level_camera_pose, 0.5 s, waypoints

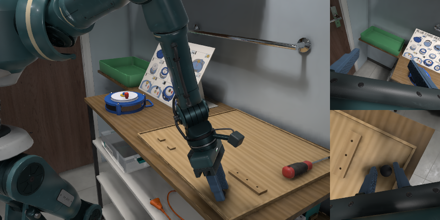R 135 431 550, 36 92 -14, -37 1 -93, 36. L -593 41 1247, 58 38 72, 78 1 -63, 110. Base. Camera 459, 0 38 93, 100 0 0
R534608388536592486463501407036 L352510562558538572578501437110 B500500500

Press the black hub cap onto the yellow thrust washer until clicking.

R534608388536592486463500407000
